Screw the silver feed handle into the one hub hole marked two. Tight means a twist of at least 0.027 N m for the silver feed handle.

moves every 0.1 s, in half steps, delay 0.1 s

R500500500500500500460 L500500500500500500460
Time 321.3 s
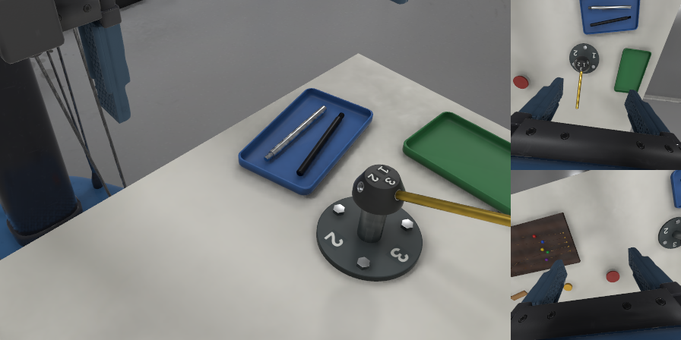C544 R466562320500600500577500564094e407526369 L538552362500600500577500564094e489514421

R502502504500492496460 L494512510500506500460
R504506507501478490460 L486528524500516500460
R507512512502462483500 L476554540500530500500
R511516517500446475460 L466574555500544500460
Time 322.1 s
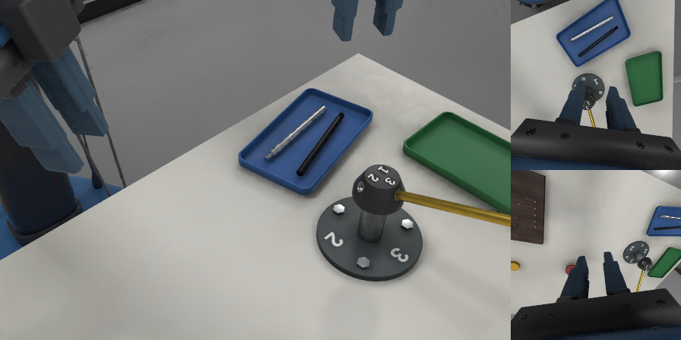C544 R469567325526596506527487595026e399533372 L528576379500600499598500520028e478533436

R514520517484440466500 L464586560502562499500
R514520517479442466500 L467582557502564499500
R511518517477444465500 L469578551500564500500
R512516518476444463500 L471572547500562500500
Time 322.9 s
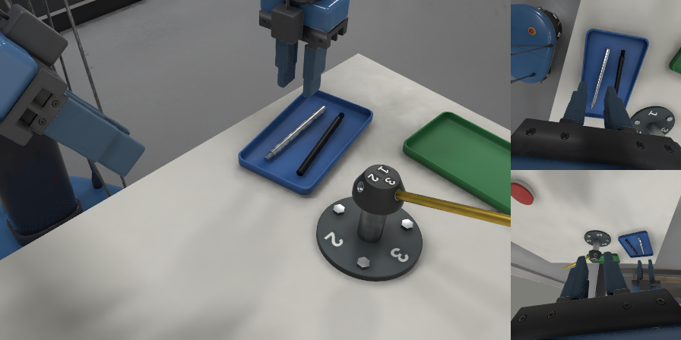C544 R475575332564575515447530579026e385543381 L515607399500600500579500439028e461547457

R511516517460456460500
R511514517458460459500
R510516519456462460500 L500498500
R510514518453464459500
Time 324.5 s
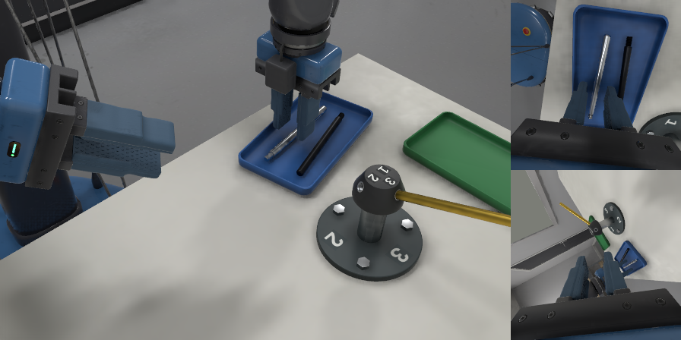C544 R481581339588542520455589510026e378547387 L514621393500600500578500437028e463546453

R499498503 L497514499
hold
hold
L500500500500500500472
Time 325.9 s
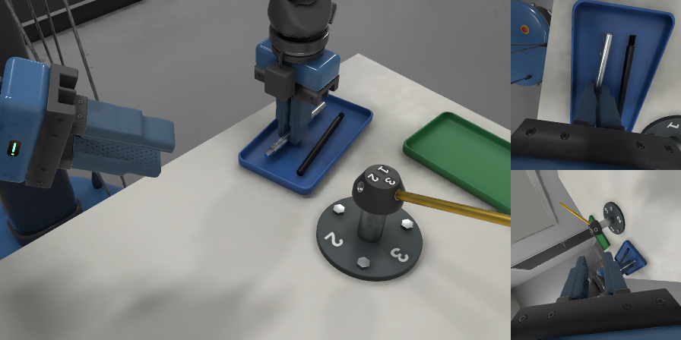C544 R481580339588542520455589510026e378547387 L514621393500600500579500439009e464545452

L494446476494446510500
L492450468495436512500
L491454462495436512500
L491458457498436513500
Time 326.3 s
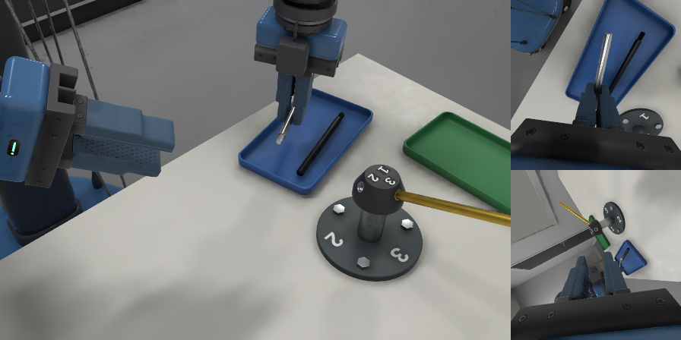C544 R481580339588542520455589509026e378547387 L512609387494600495597505475009e465545451

L490462453499434514500
L490468448500434516500
L489470447501436518500
L491474446502436517500
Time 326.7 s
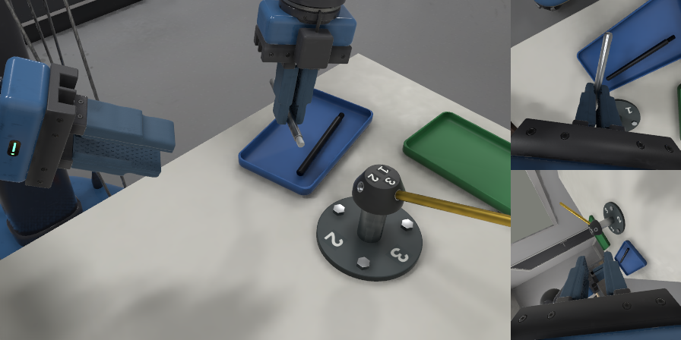C544 R481580339588542520455589510026e378547387 L510602376486598489596516524009e468542446

L491478446502436517500
L490480444503438519500
L493482445504438520500
L496486446507436521500
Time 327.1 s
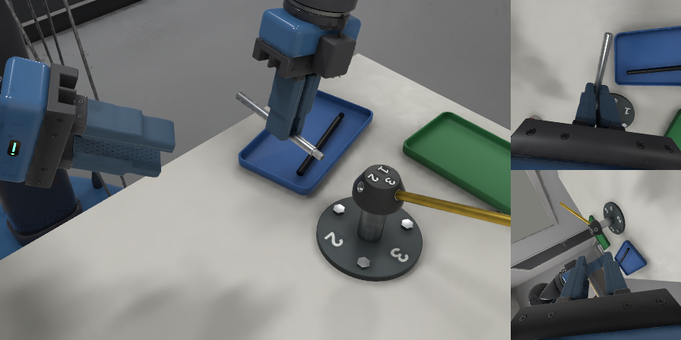C544 R481580339588542520455589510026e378547387 L508597363479596484570527566009e472537438

L496488450507438521500
L498490454510438522500
L500494457511438524500
L502496462511440524500
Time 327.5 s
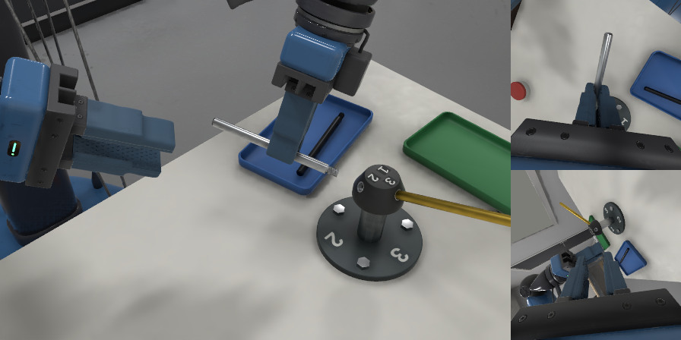C544 R481580339588542520455589510026e378547387 L508595352472593479526529592009e477530430

L506498469511442524500
L507500480511448521500
L507502487510458518500
L510504493507472512500
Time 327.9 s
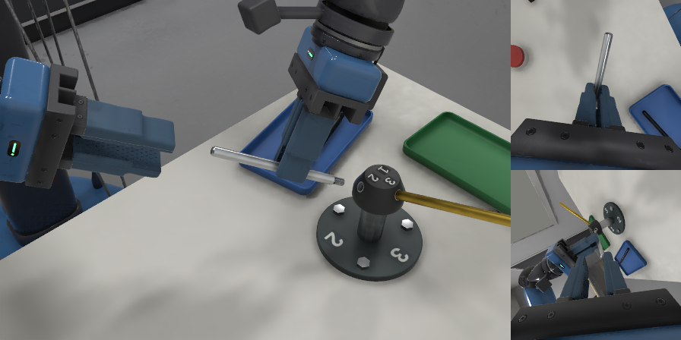C544 R481580339588542520455589510026e378547387 L509595346466590473482522596009e482522424

L513502495504484507500
L509500500502492504500
L503500501
hold
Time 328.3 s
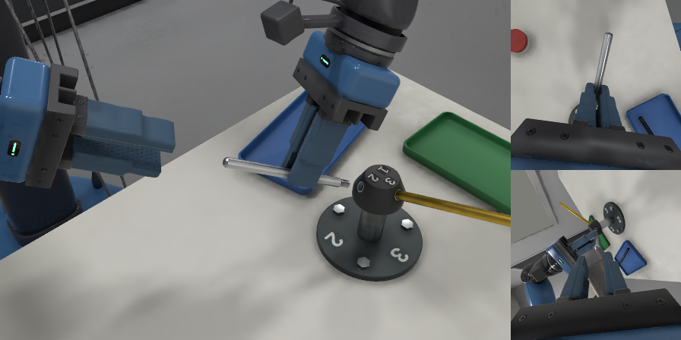C544 R481580339588542520455589510026e378547387 L511596345464589472470518594009e486517422

hold
hold
hold
R537520510
R576538518497500499500
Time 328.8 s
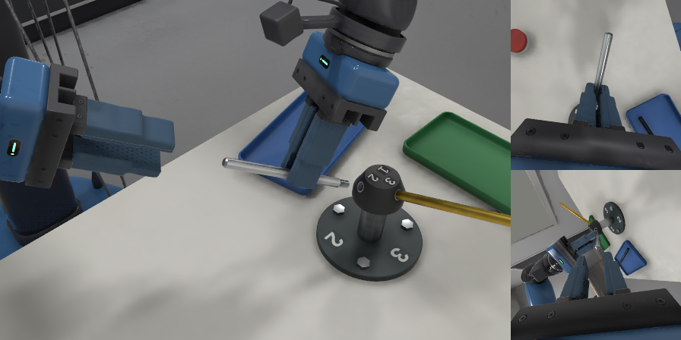C544 R482581339589542520456589510026e378547387 L511596345464589472470518594009e486517422

R578540519
R565532515
R547522511
R533514510
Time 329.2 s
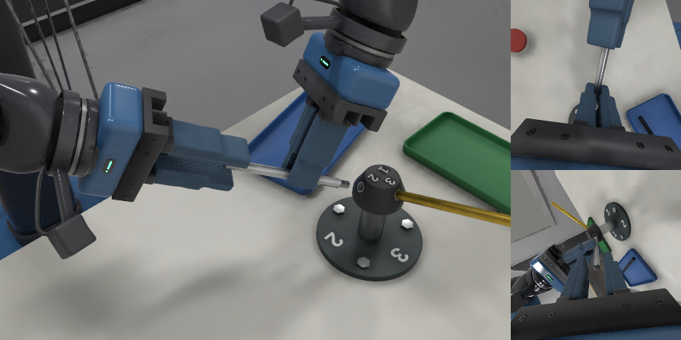C544 R498589343589542520456589509026e388543383 L511596345464589472470518594009e485517422

R515508506
R503502501
hold
R500498500500500500481
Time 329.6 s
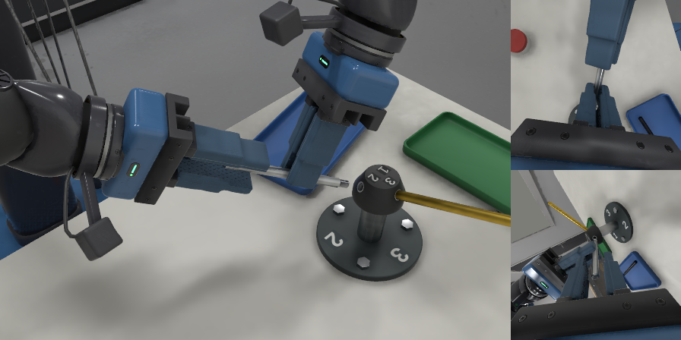C544 R501591344589542520456589509026e391541381 L511596345464589472470518594009e486517422

hold
hold
hold
R500498500
hold
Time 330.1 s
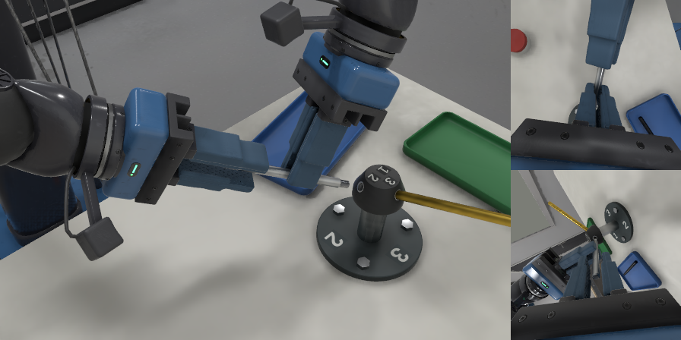C544 R501591344589542520456589509013e391541381 L511596345464589472470518594009e486517422

hold
hold
R501500502500500500497
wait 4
R500500500 L500498500500500500511
hold
hold
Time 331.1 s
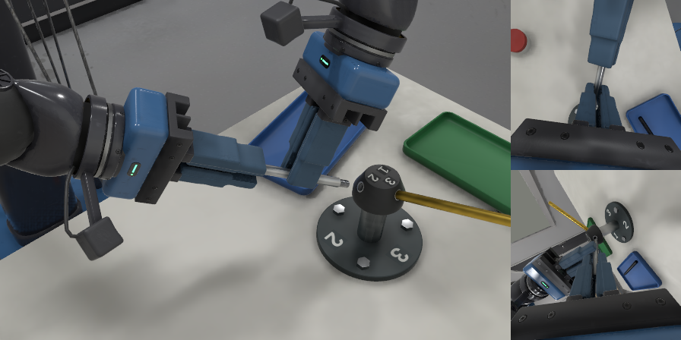C544 R501591344589542520456589509009e392541381 L511596345464589472470518594009e486517422

hold
L502492504501500502520
L509476509505502502500
L518454513510506501500
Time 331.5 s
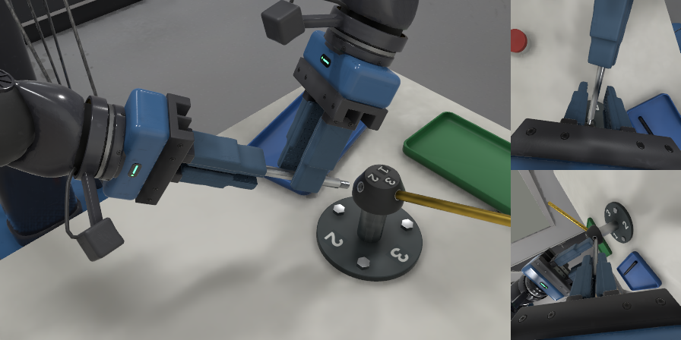C544 R501591344589542520456589509009e392541381 L511595346464589472470517594034e486517422

L527436513513508502500
L528434510515506503500
L523446506514504504500
L514466501508504502500
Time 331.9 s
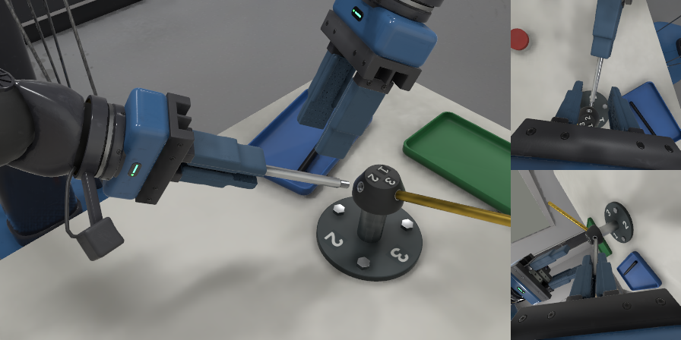C544 R501591344589542520456589509009e392541381 L516583348461590482474508596040e490510419

hold
hold
L499500503
hold
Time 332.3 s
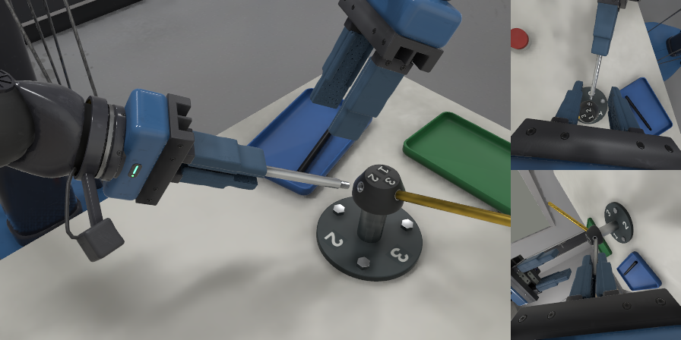C544 R502591343589542520456589509009e392541381 L518579348460590486476505597040e493503416

R505500502
R514502501
R517502502
R514504504
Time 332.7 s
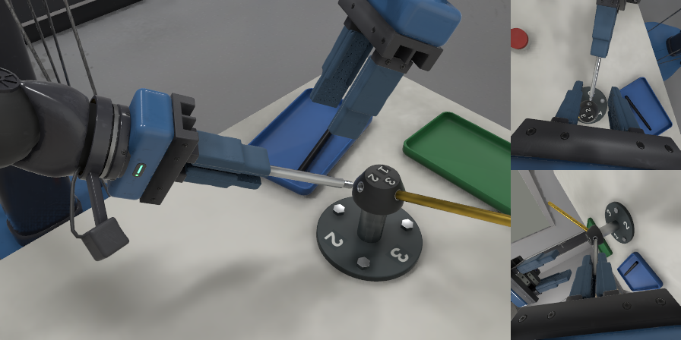C544 R503591344589542520456589509009e393540381 L518579348460591486476505597040e493503416

R509502504
R505500502
R503500501
R501500502
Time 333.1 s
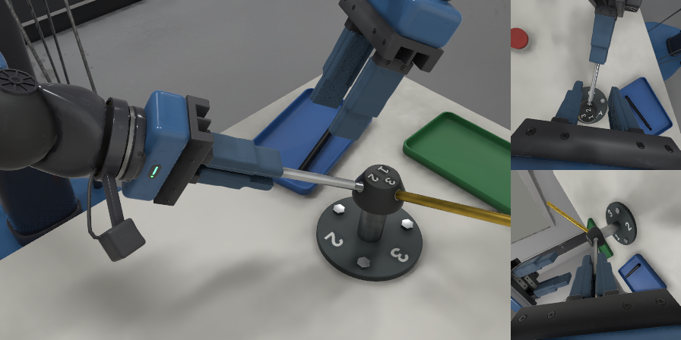C544 R505592344589542520456589509010e395539380 L519579348460590486476505597040e493503416

hold
hold
R501500502541518509500
R501500502582538517500 L500498500
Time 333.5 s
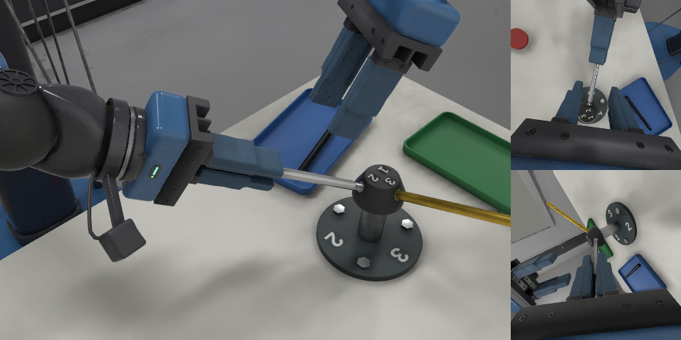C544 R505592344589542520456589509009e395539380 L518579348460591486476505597040e493503416

R501500502596546521500 L500498500
R503500501598546522500
R503500501596546521500
R503500501596546521500
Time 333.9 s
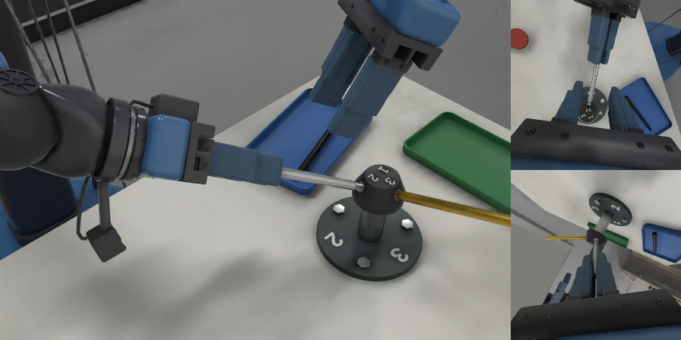C544 R505592344588542520458553574009e396538379 L518579348460591486476505597040e493503416

R503500501597546520500
R503500501597546520500
R503500501596546521500
R503500501596546521500
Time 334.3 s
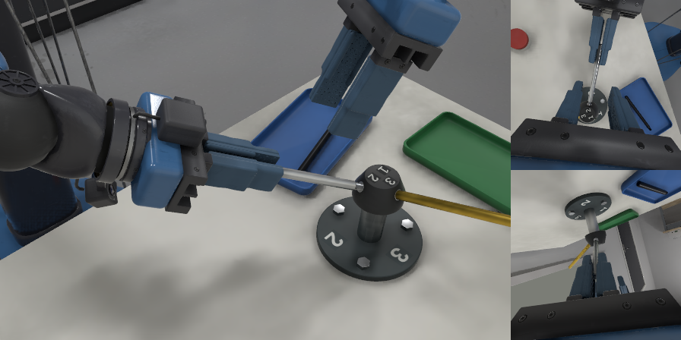C544 R505592344588542520487482597009e396538380 L518579348460591486476505597040e493503416

R503500501597546520500
R503500501597546520500
R503500501596546521500
R503500501596546521500
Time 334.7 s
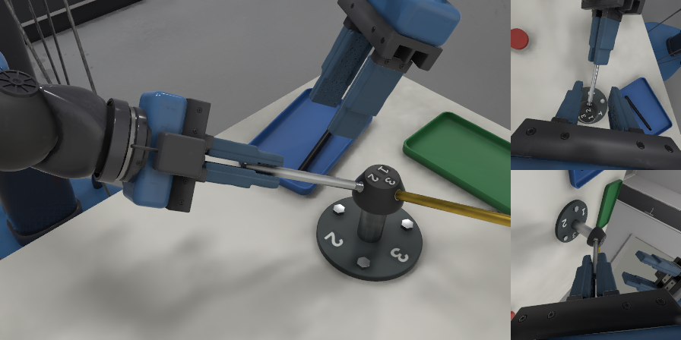C544 R505592344588542520524422558009e396538379 L518579348460591486476505597040e493503416

R503500501597546520500
R503500501597546520500
R503500501596546521500
R503500501596546521500
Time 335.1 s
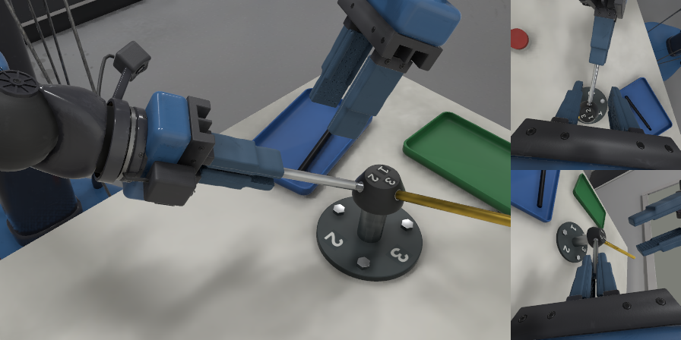C544 R506592344588542520546413480009e396538379 L518579348460591486476505597040e493503416

R503500501597546520500
R503500501598546522500
R503500501596546521500
R503500501596546521500
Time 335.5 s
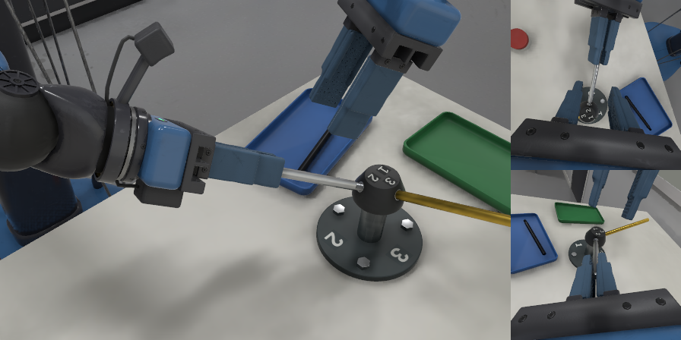C544 R506592344588542520538462416009e396538379 L518579348460591486476505597040e493503416

R503500501596546521500
R503500501597546520500
R503500501598546522500
R503500501596546523500
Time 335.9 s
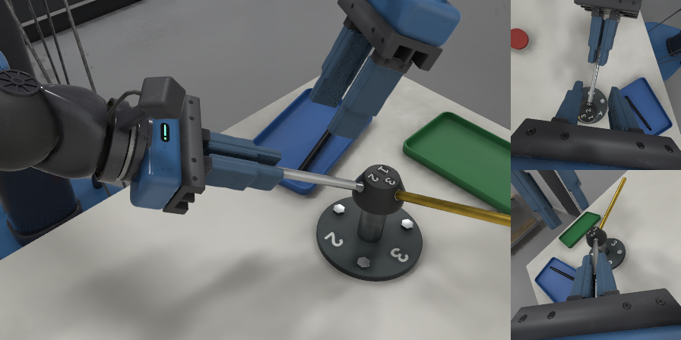C544 R506592344589542520505534406009e396538379 L518579348460591486476505597040e493503416

R501500502596546521500
R501500502590544519508
R503500501557528513500
R503500501522510504500
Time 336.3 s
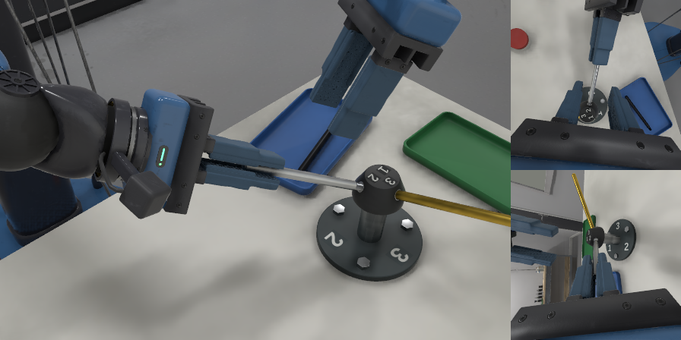C544 R506592344588542520469585456009e396538380 L518579348460591486476505597040e493503416

R503500501505502502500
hold
hold
hold
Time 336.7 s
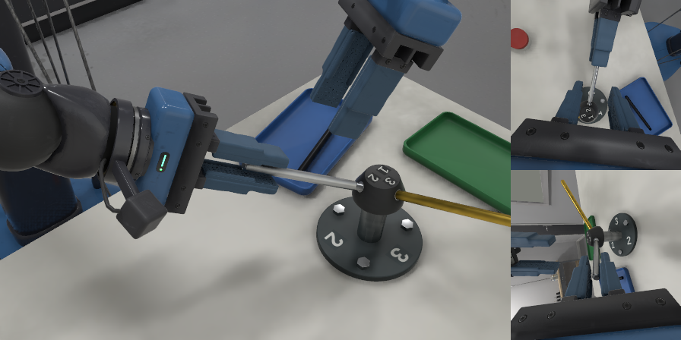C544 R506592344588542520465588467017e396538379 L519579348460590486476505597040e493503416

hold
hold
hold
R498500501459480491500
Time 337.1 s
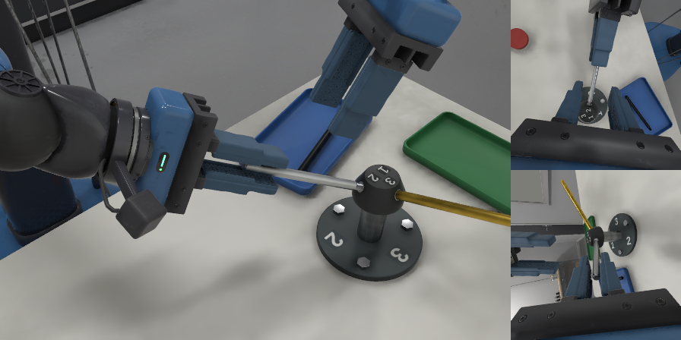C544 R506592344588542520466588466017e396538379 L518579348460591486476505597040e493503416

R498500501417462481500
R500500500404456479500
R500498500404454479500
R500498500404454479500
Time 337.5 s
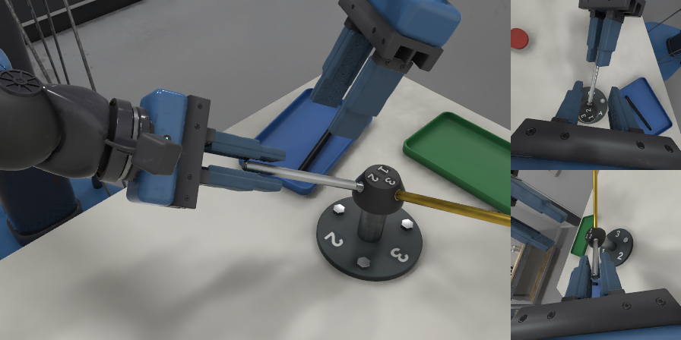C544 R506592344588542520492555417017e396538380 L518579348460590486476505597040e493503416

R500500500404454479500
R499500503404454479500
R500498500403454480500
R500500500403454480500
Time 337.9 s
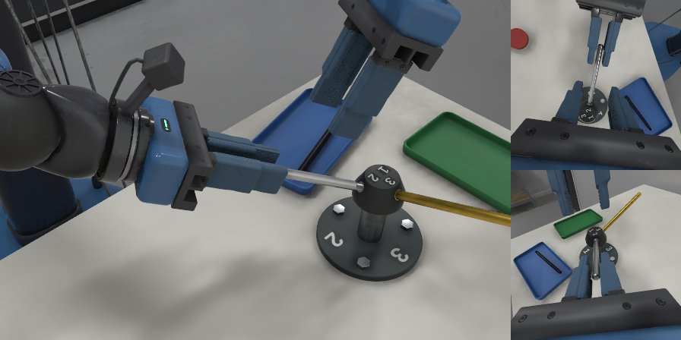C544 R506592344588542520529485405017e396538379 L518579348460590486476505597040e493503416

R500500500404454479500
R498500501404454479500
R498498501404454479500
R500498500404452479500
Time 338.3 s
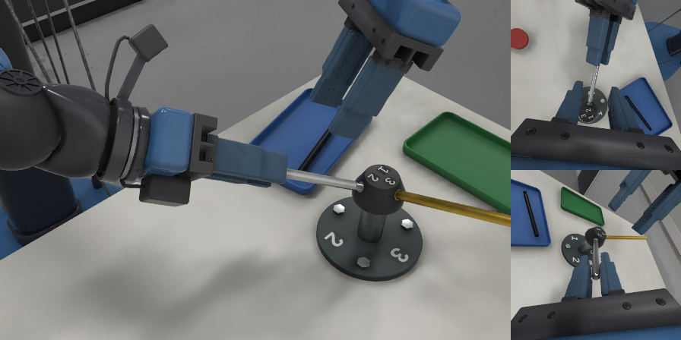C544 R506592344588542520547424455017e396538380 L518579348460590486476505597040e493503416

R500500500402452478500
R500500500402454478500
R498500501404454479500
R500498500404454479500
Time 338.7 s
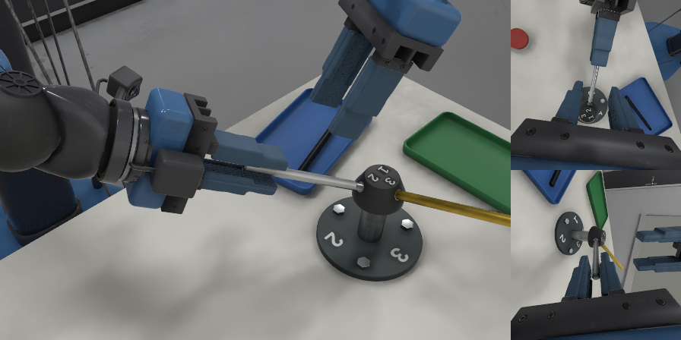C544 R506592344588542520534413535017e396538379 L518579348460590486476505597040e493503416

R500498500404454479500
R501498502404454479500
R500500500402454478500
R500500500402454478500
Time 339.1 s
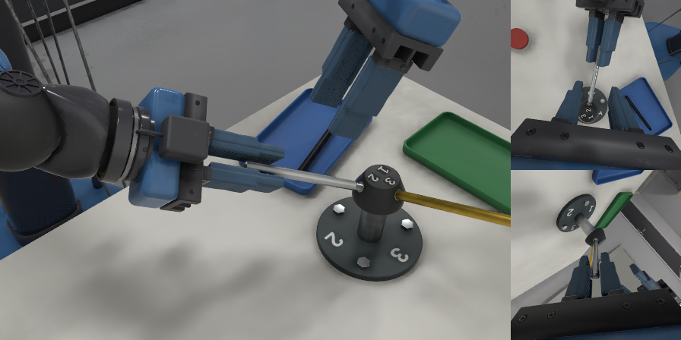C544 R506592344588542520499459591017e396538379 L518579348460591486476505597040e493503416

R498500501404454479500
R498500501404454479500
R500500500404456479500
R500498500404456479500
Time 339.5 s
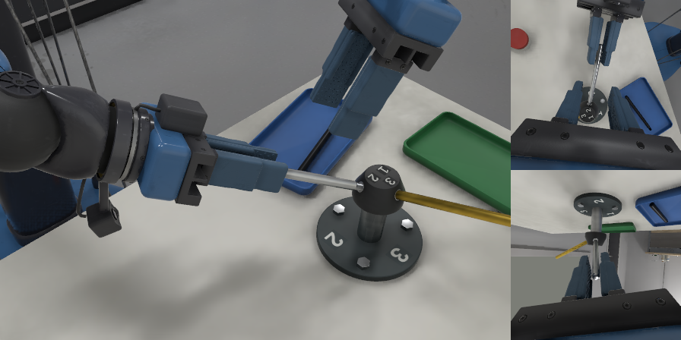C544 R506592344588542520465532588017e396538379 L518579348460590486476505597040e493503416

R500498500403454480500
R500500500403454480500
R500500500410456481489
R498500501442472486500
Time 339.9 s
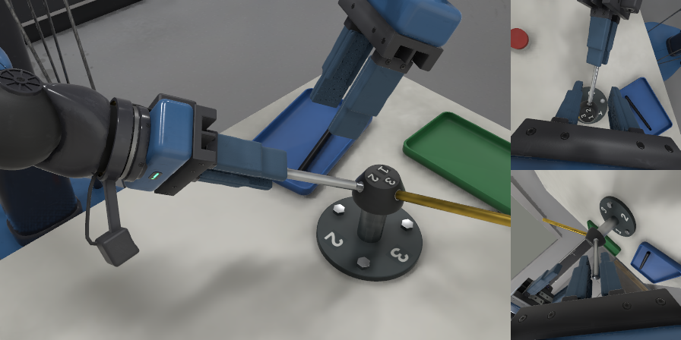C544 R506592344588543520453584528017e396538379 L518579348460590486476505597040e493503416

R498498501478490494500
R500500500495498498500
hold
hold
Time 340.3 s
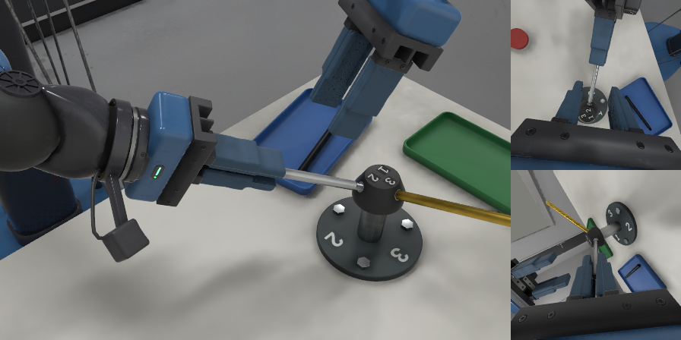C544 R506592344589542520456589508009e396538379 L518579348460591486476505597040e493503416

hold
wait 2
R500500500541520509500
R500500500583540519500
R500500500596546521500
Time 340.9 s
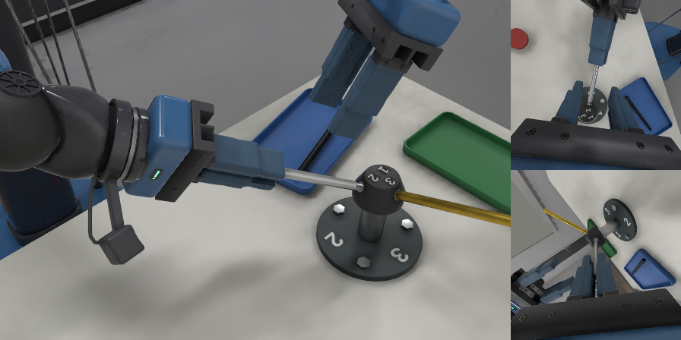C544 R506592344588542520454583531009e396538379 L518579348460590486476505597040e493503416

R500500500596546521500
R500500500596546521500
R500500500596546521500
R500500500596546521500
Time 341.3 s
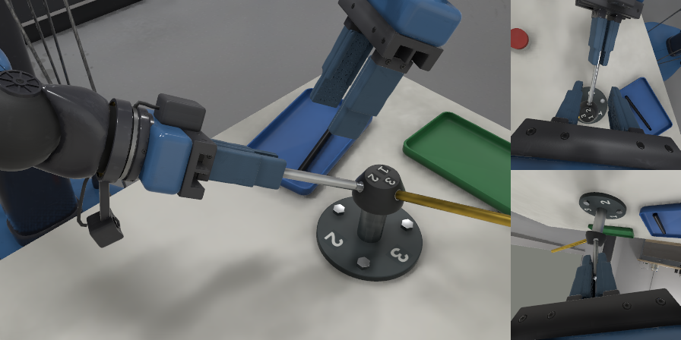C544 R506592344588542520466529590009e396538379 L518579348460590486476505597040e493503416

R500500500598546522500
R500500500598546522500
R501500502596546521500
R501500502596546521500
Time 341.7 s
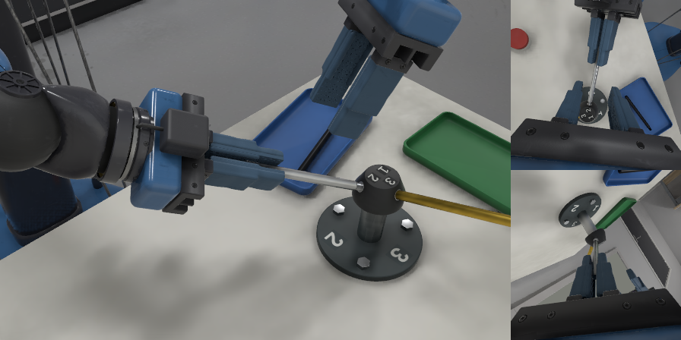C544 R506592344588542520501455589009e396538379 L518579348460591486476505597040e493503416

R500500500596546521500
R500500500596546521500
R500500500597546520500
R500500500597546520500
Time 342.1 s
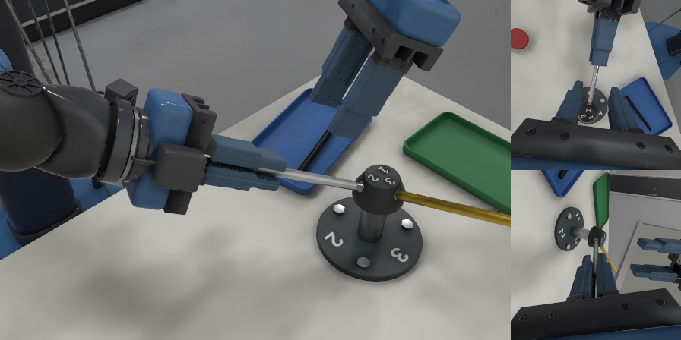C544 R506592344588542520535412531009e396538379 L518579348460591486476505597040e493503416

R501498502596546521500
R501498502596546521500
R500500500597546520500
R500498500597546520500
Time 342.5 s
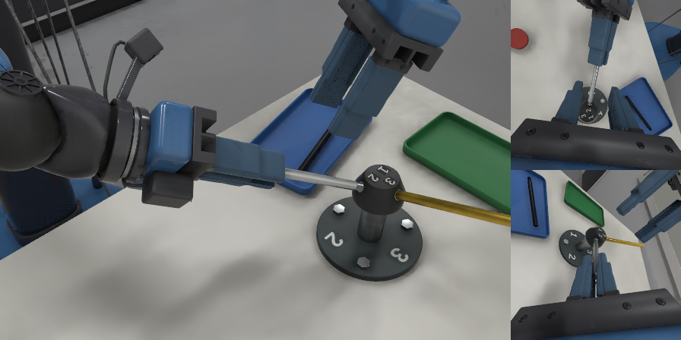C544 R506592344588542520546425452009e396538379 L518579348460591486476505597040e493503416

R501498502596546521500
R501498502596546521500
R500500500597546520500
R500498500597546520500
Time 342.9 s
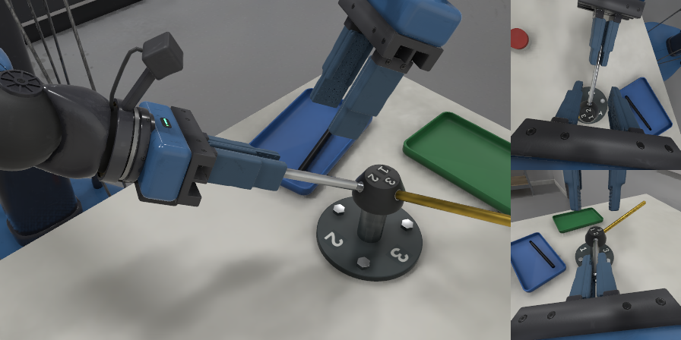C544 R506592344588542520527488404009e396538379 L518579348460590486476505597040e493503416

R501498502596546521500
R501498502596546521500
R500500500597546520500
R500498500597546520500
